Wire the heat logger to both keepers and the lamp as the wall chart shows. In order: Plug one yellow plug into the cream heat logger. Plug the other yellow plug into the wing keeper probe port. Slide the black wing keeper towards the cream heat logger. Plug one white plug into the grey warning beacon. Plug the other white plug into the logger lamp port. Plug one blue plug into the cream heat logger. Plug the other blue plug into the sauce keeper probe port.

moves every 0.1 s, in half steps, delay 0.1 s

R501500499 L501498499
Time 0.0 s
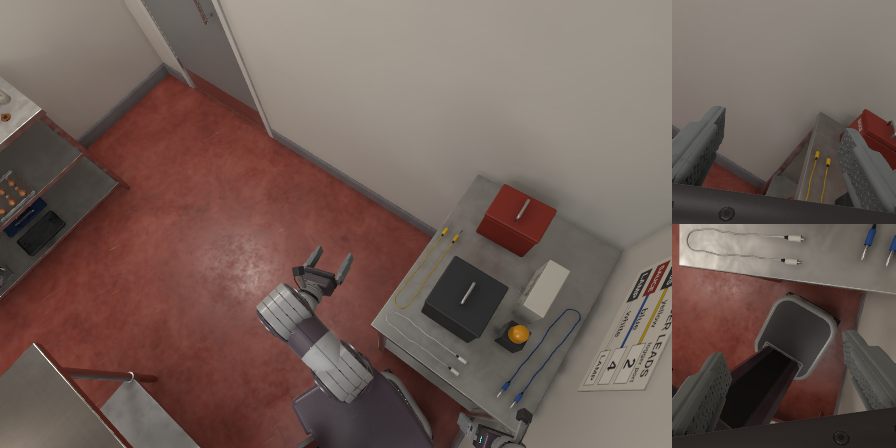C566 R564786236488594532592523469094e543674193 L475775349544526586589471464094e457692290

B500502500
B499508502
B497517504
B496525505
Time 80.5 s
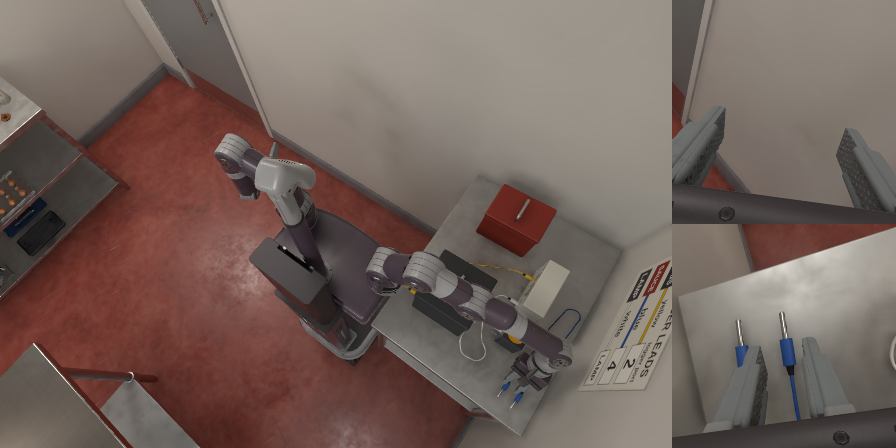C566 R606848260466587465428500570032e568778312 L399818477511526596596471497094e402736416

R499498501
hold
R499500501
R497512500
R497524500
R497532500
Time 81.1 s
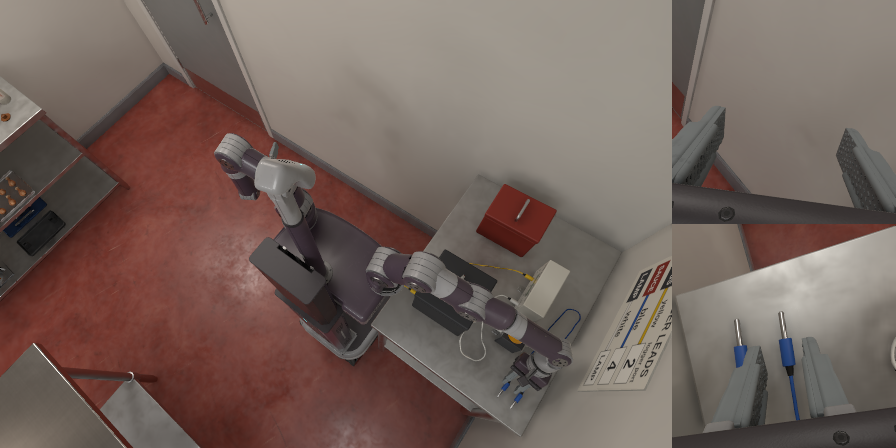C566 R606850260466587465428500570032e568779312 L399819477511526596596471497094e402736416

R497536500501500499500
R497532500e504510493
R497526500e507504493 Le497500500
R500518500
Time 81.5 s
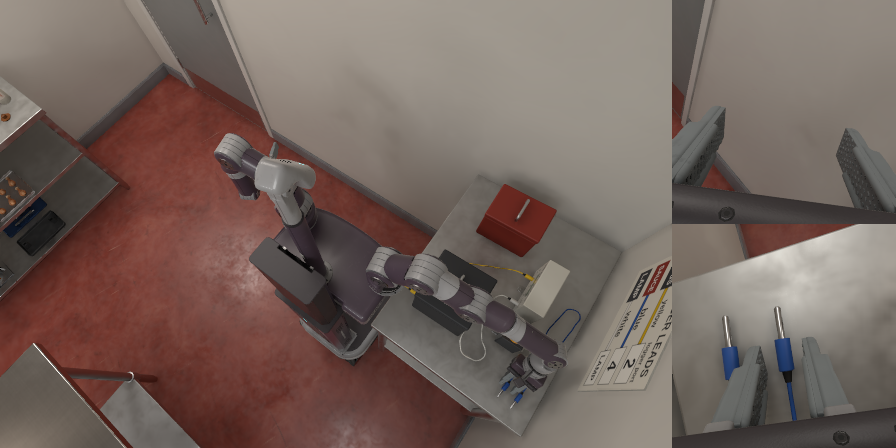C566 R606857259466588466428500570032e569782311 L399818477511526596596471497094e401736416

R499514501
R500504500
R499500501
hold
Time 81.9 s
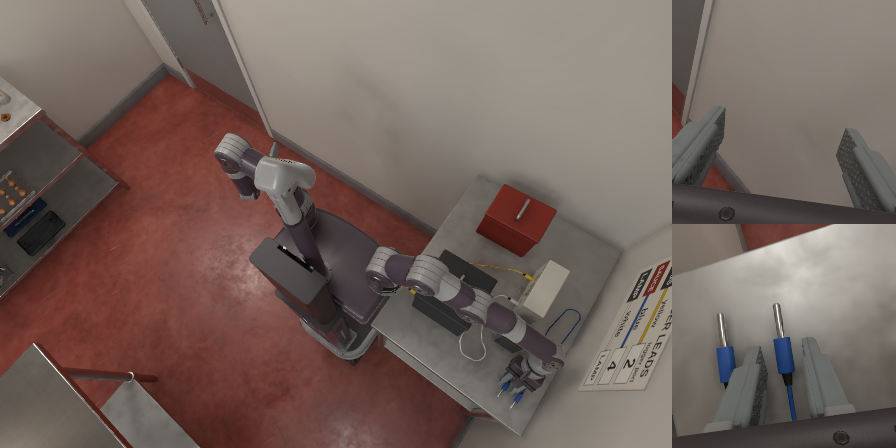C566 R605859259466588466428500570032e570783310 L399818477511526596596471497094e401736416

R499498501500500500469
hold
hold
hold
R499494501
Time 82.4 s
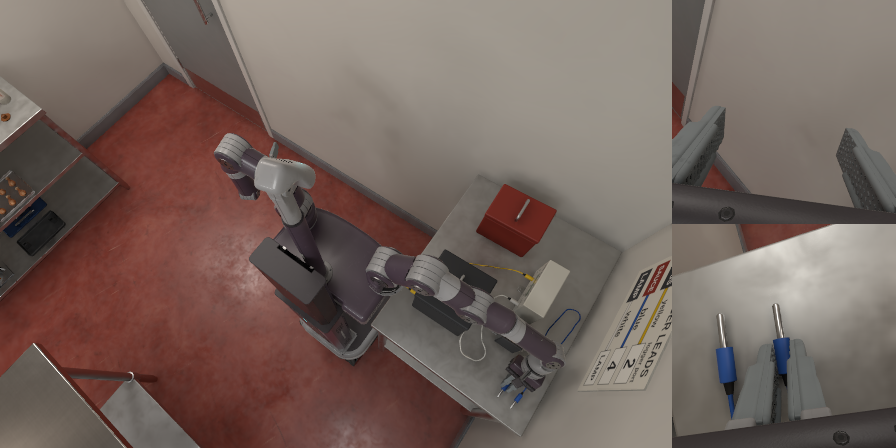C566 R605859259466588466428500570012e570783310 L399818477511526596596471497094e401736416

R499486501
R499476501
R501466501
R500460503
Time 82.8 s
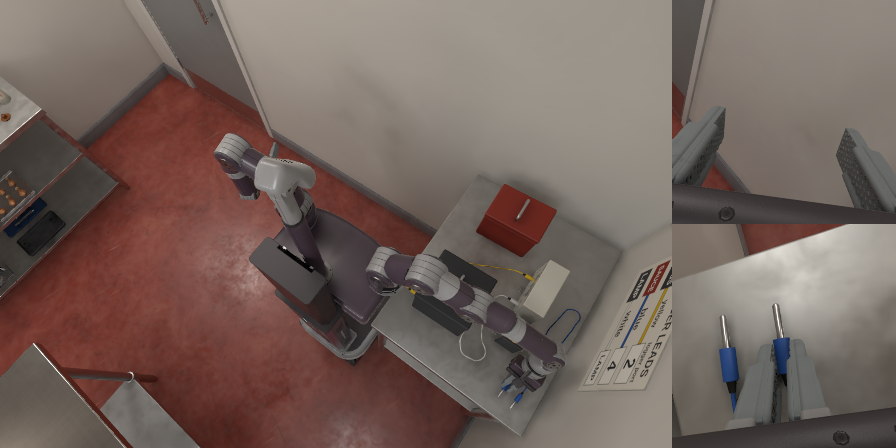C566 R605857259466588466428500570012e569781310 L399818477511526596596471497094e401736416

R499460501
R499470501
R499484501
hold
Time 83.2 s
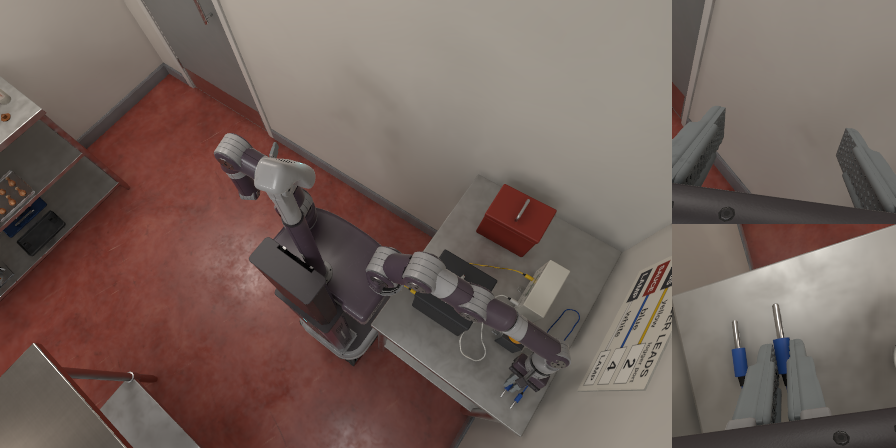C566 R605850259467588466428500570012e568777311 L399819477511526596596471497094e401736416

hold
hold
R506472506
R513446516500496500500
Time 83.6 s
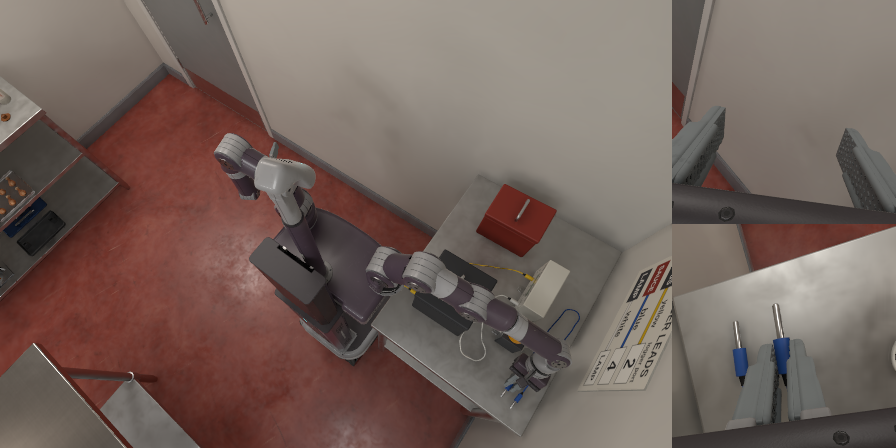C566 R605849259466588466428500570012e568776311 L399818477511526596596471497094e401736416

R527426530500488503500
R538424544499478504500
R549428555499470504500
R555436561500464506500
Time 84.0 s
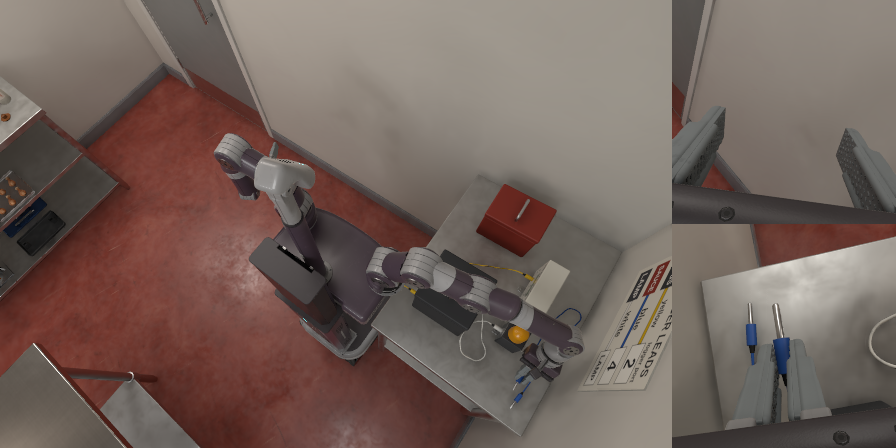C566 R612835266469587461421499561012e569769315 L399818477510526596596471497094e401736416

R555444564499458507500
R551450568497456506500
R542452574497454506500e491474551
R528456576497452506500
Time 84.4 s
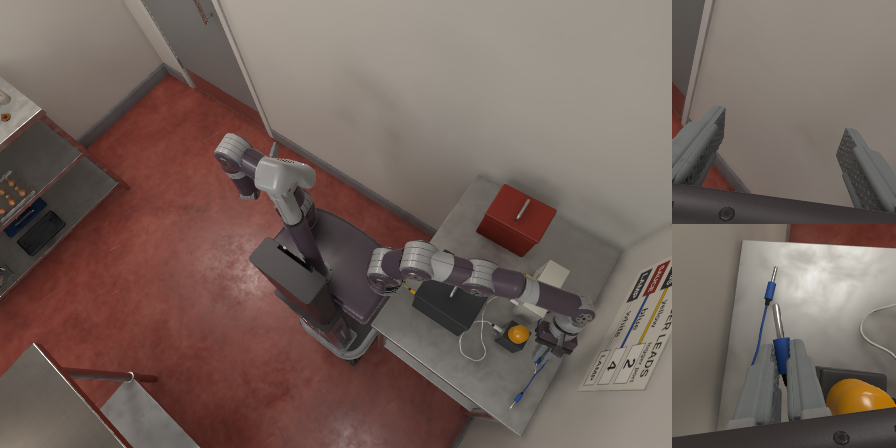C566 R624822282480585451405496531012e570762328 L399818477510526596596471497094e402736416

R507464578497452506500
R485472579496452504500
R469484579496450504500
R460492579496450504500
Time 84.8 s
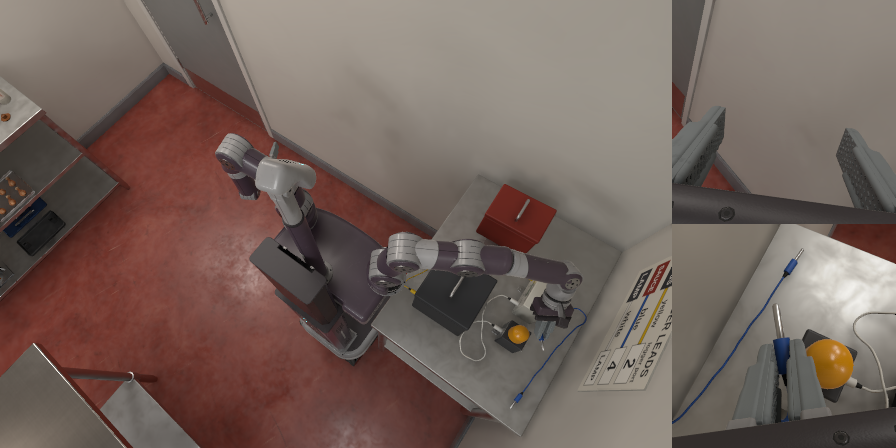C566 R623817296495582444400494500012e562755336 L399819477510526596596471497094e402736416

R457500576496452504500
R457508576496452504500
R463512579496452504500e433462527 Le501500499
R470514583494452503500
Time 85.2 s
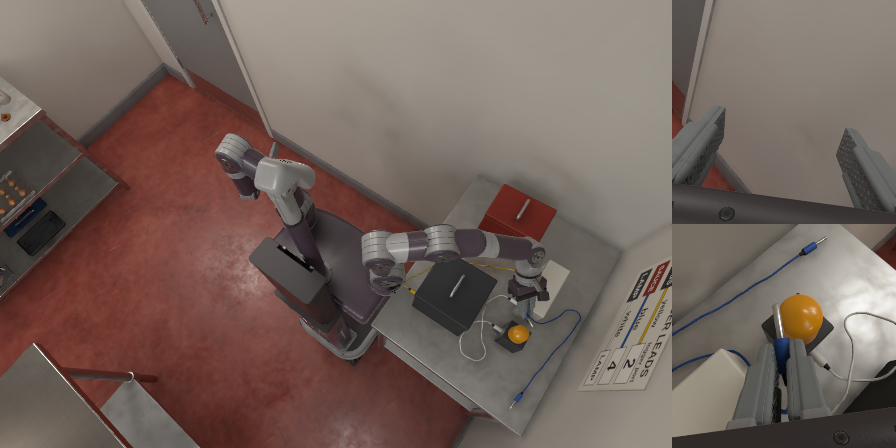C566 R615817312514580441407491465012e545747344 L399819477510526596596471497094e402736416

R485518588494452503500
R502526591496452501500
R518538589497456500500
R528554582497462500500
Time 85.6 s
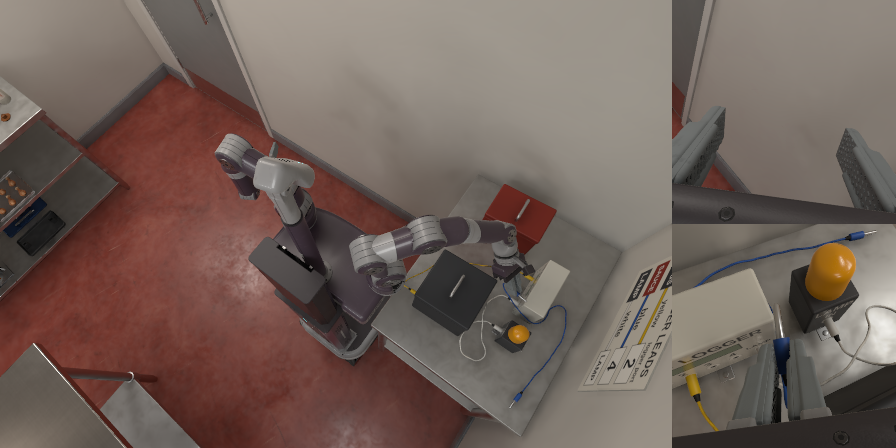C566 R613822333535577446426487434012e536743350 L399819477511526596596471497094e402736416

R532574567497468500500
R534588548499474499500
R527592524
R520584506501494499500
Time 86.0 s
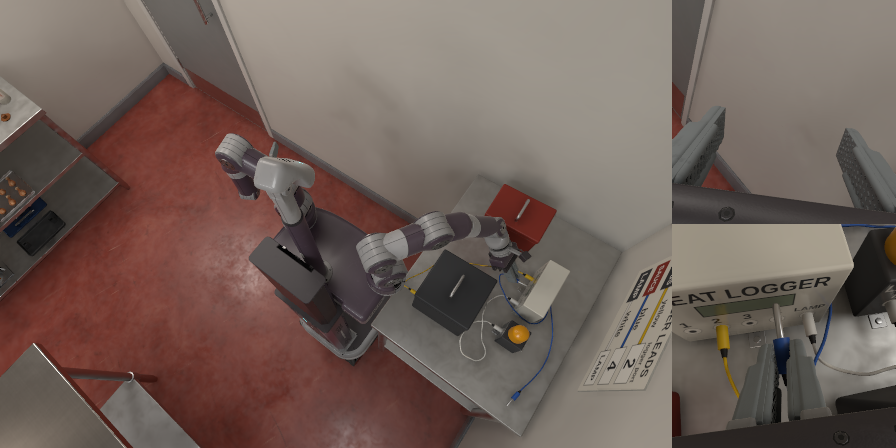C566 R619837343543576451439485422012e542750354 L399819477511526596596471497094e402736416

R514566494
R509550492
R504528493
R501510496
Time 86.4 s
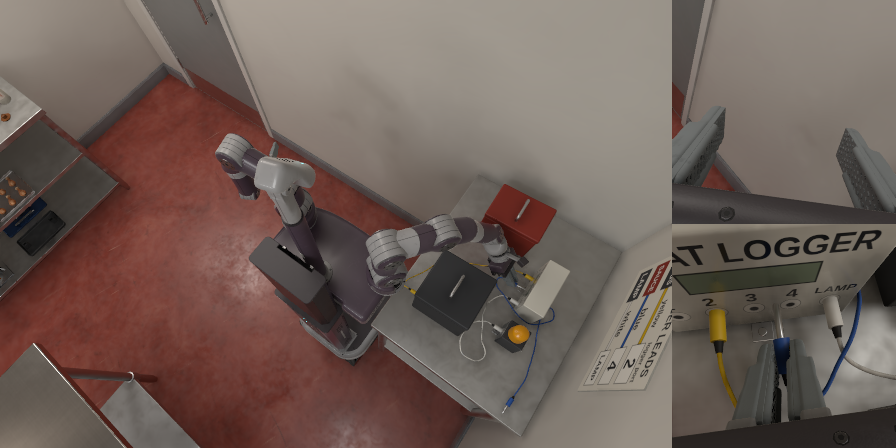C566 R622850343544576452440485421012e548758355 L399819477511526596596471497094e402736416

hold
hold
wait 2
R500502497
hold
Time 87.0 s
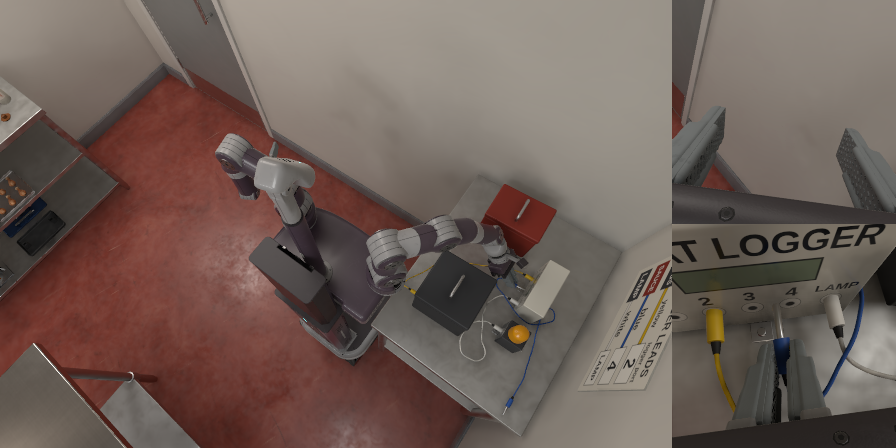C566 R622850343544576452440486421012e549759355 L399819477511526596596471497094e402736416

R501500499
R501498499
hold
R499500499501500501500
R496498499507500507500
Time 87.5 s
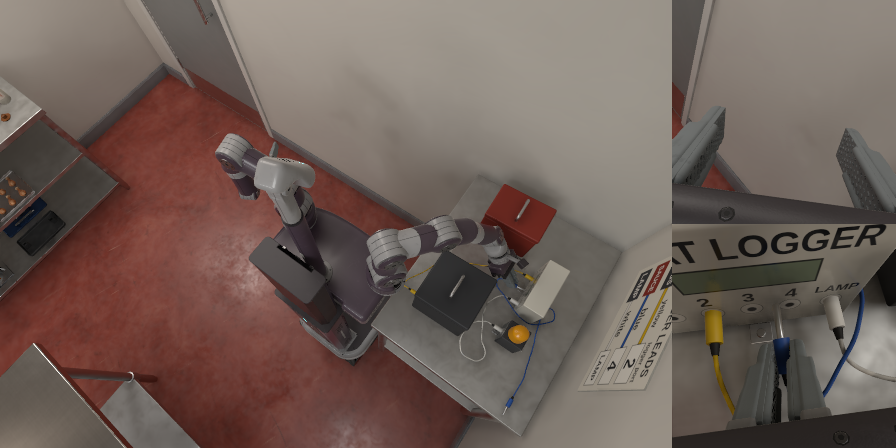C566 R622850342544576452440486421012e549759355 L399819477511526596596471497094e402736416

R493498496513502516500
R492496494517504520500
R490498493517504520500
R493500493510502513500
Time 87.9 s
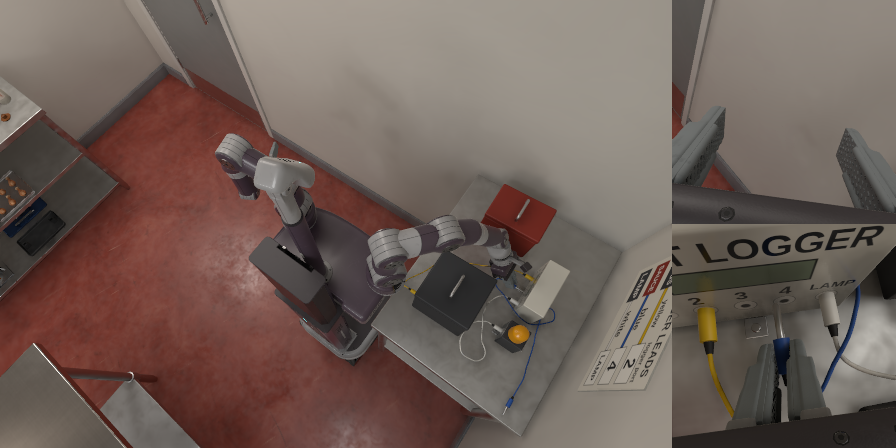C566 R621850341535584459440487421012e551754353 L399819477511526596596471497094e402736416

R496502490
R500502492
R503502494
R509500494
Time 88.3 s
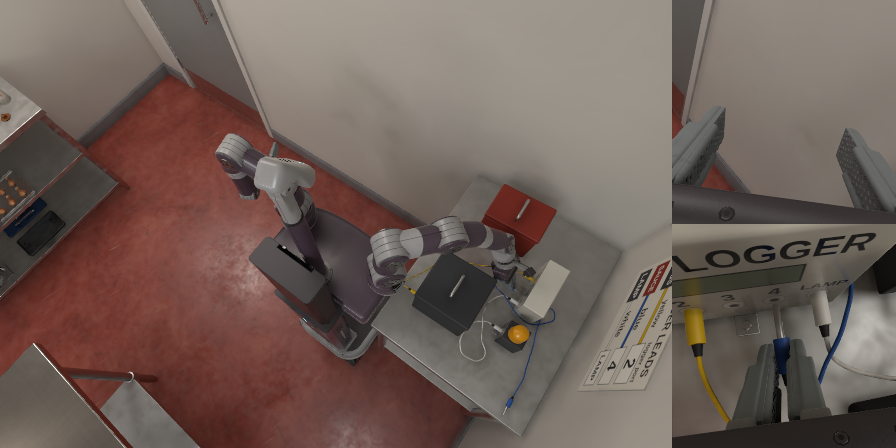C566 R620851340532586461440486421012e552754352 L399819477511526596596471497094e402736416

R510498493
R513498490
R516498487
R517498486
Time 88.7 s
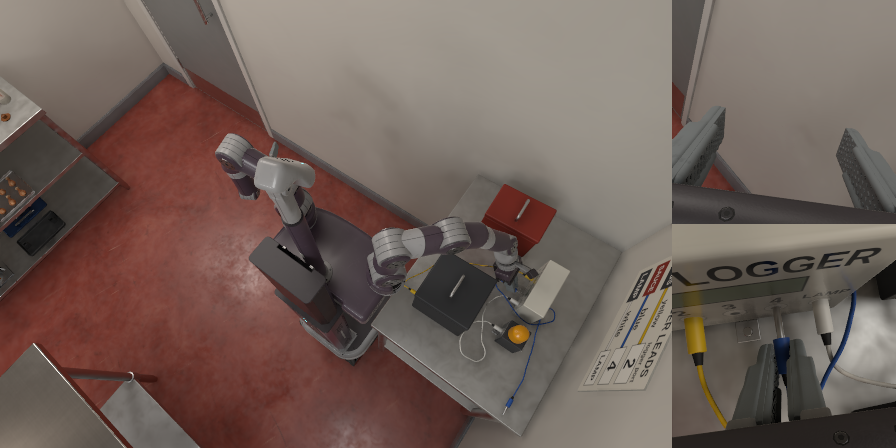C566 R622851339531587461440486421012e554754351 L399819477511526596596471497094e402736416

R517498486500500500500
R521498485
R523498483
R524496482
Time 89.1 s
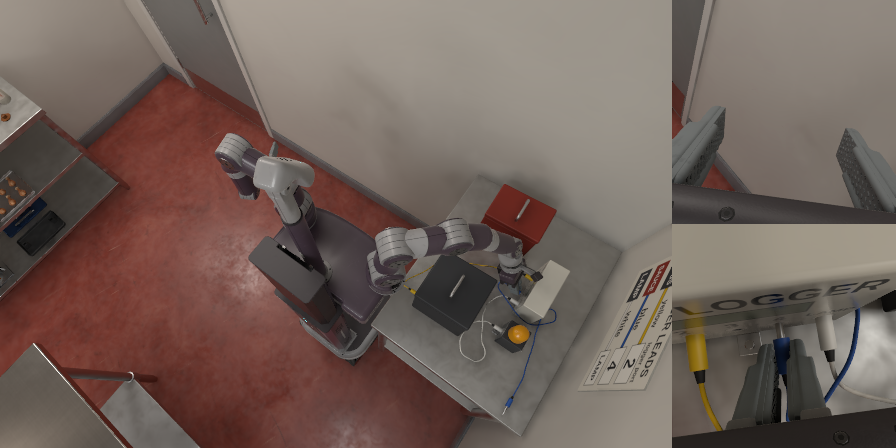C566 R625851337530587462440486421012e557755350 L399819477511526596596471497094e402736416

R526496480
R521496485
R514496489
hold
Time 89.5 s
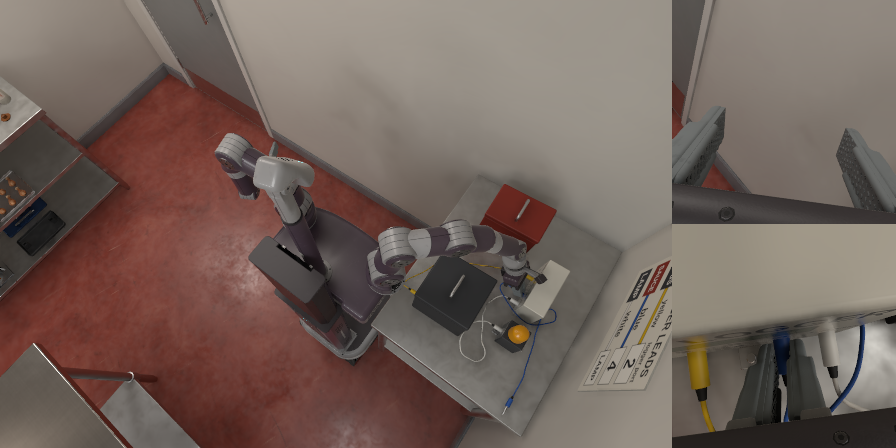C566 R627851335530587462440486421012e558756350 L399819477511526596596471497094e402736416

hold
R506496494
R501498499
R500498500
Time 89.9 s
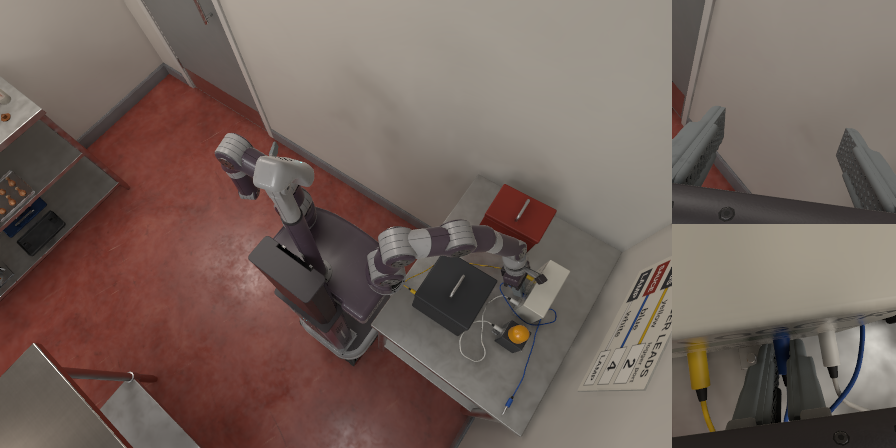C566 R627851335530587462440486421012e558756350 L399819477511526596596471497094e402736416

R499498501
hold
hold
R499496499
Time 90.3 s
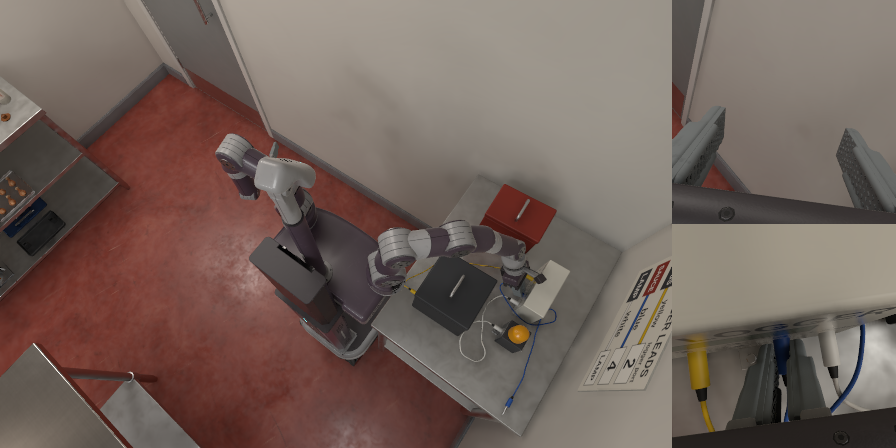C566 R627851335531587461440486421012e557756350 L399819477511526596596471497094e402736416

R501498499500500500511
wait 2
R499498499
hold
R496490504
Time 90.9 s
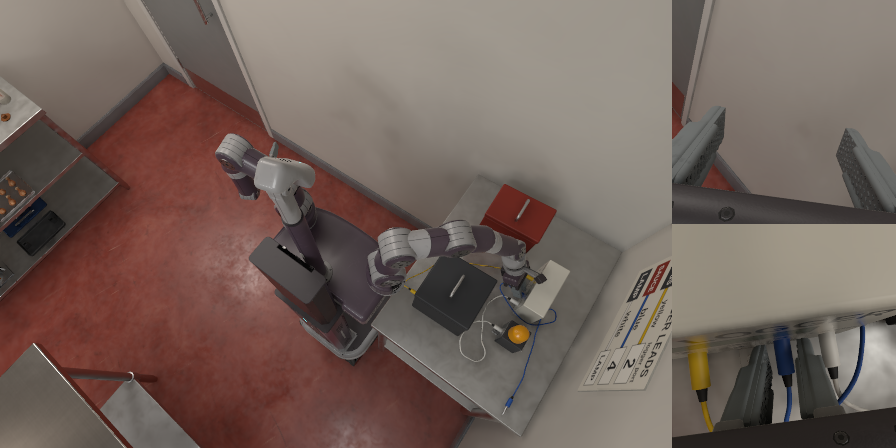C566 R627851335531587461440486421023e557756350 L399819477511526596596471497094e402736416

R490482510
R484468518
R482456521
R487440513
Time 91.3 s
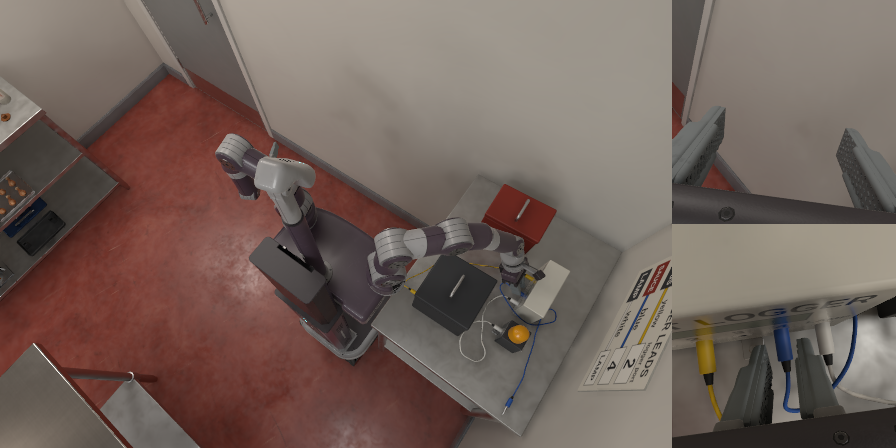C566 R624845338532586461440486421023e553751351 L399819477510526596596471497094e402736416

R494428497500502500503
R494416475500508500500
R493410450500514500503
R489422424500526497500
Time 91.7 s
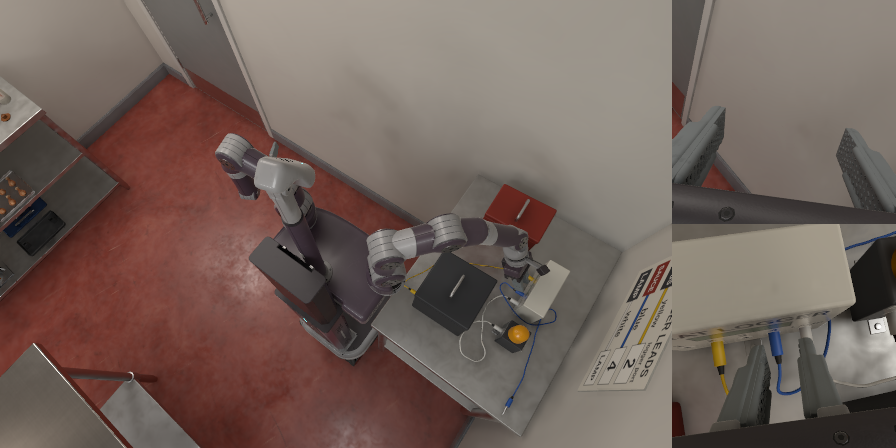C566 R623828333531586460437487424028e547742348 L399819477510526596596471497094e402736416

R486444404499538496500e487484473
R485460397497548494500e499498473
R483468398496552493504e507502473
R483474401494554491500e514506475
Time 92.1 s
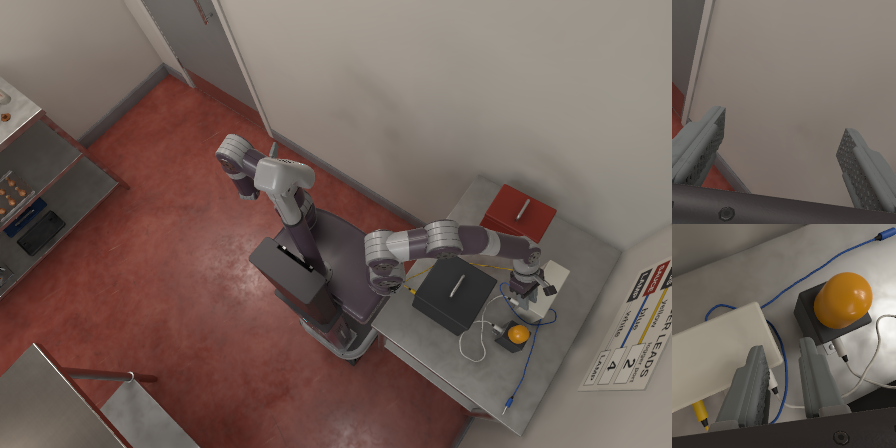C566 R620819313521585452416490446032e546740343 L399819477511526596596471497094e403736415

R482480402493556493500e523512475 Le500500500
R482488405493558493500
R481498407492560494500
R481510407492558494500
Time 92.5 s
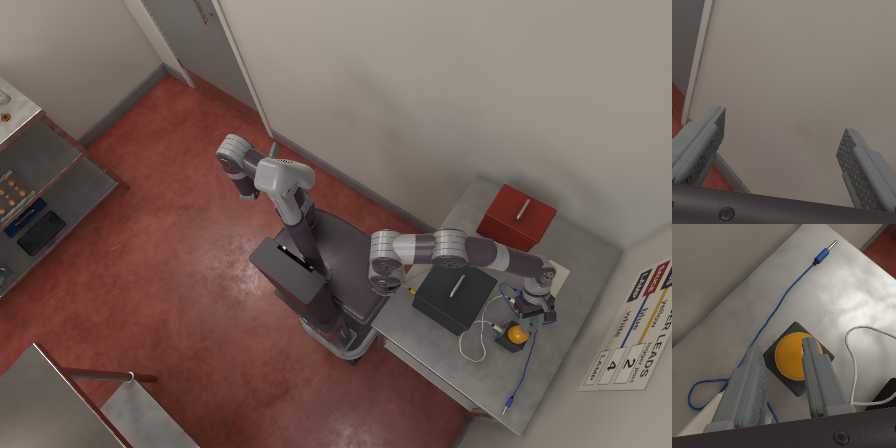C566 R616816294504582444401494484032e552743337 L399819477511526596596471497094e403736415

R482520408490558496500
R482532411490556496500
R481540412489554497500
R479546411489550497500
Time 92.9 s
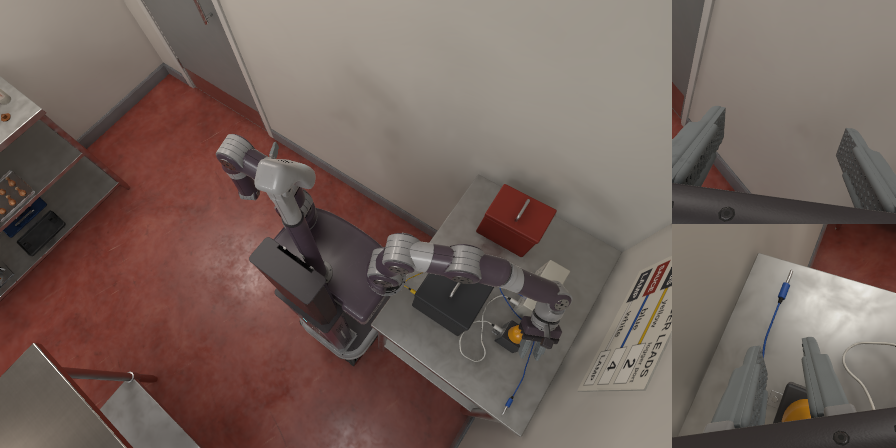C566 R613821277485580442402496520032e559749330 L399819477511526596596471497094e403736415

R481552409490548499500
R482562414492542500500
R483570421492534500500
R486568435493524499500
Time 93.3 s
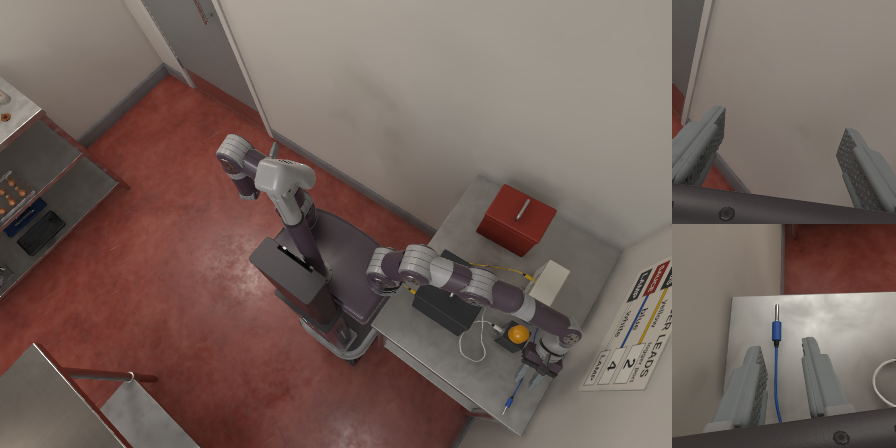C566 R609835257465577446415498552032e571768316 L399818477511526596596471497094e403736415

R489562449496518499500
R493552467
R496542482
R497524492497500500500
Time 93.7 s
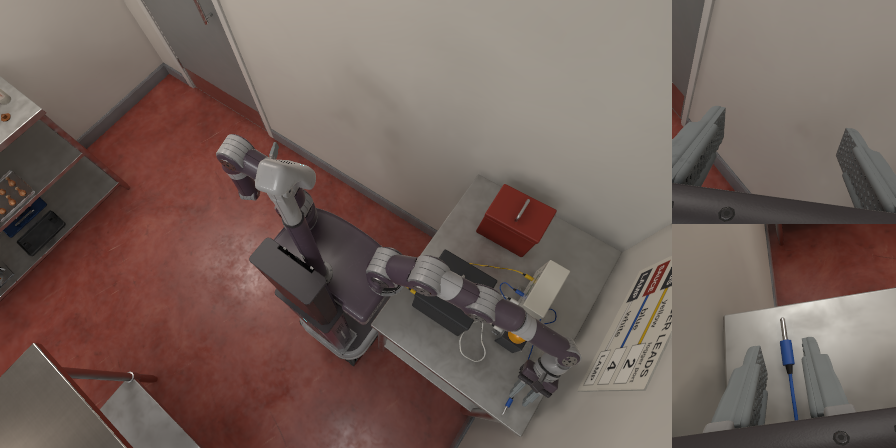C566 R608846250461576448419499559032e574779310 L399818477511526596596471497094e403736415

hold
hold
hold
hold
hold
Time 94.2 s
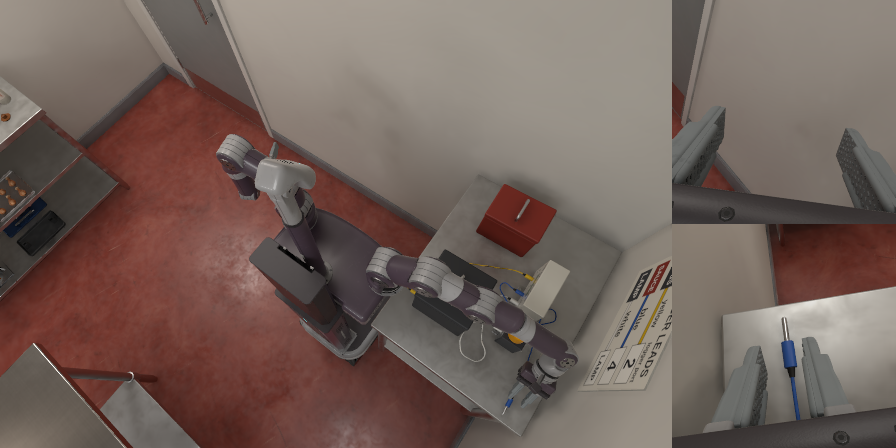C566 R608847249461575447420500559032e574780310 L399818477511526596596471497094e403736415

R499496504
hold
hold
hold
R494512497
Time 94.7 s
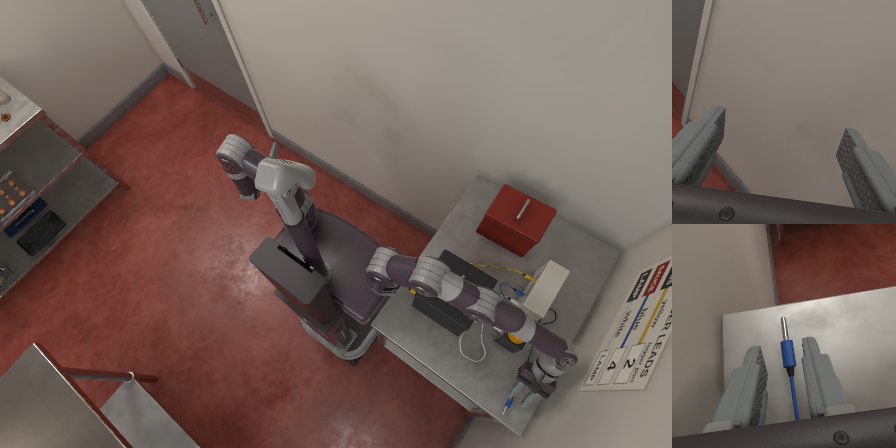C566 R608847249461575447420500559032e574779310 L399818477511526596596471497094e403736415

R492524494
R492534491501502499500
R492536491
R493534493
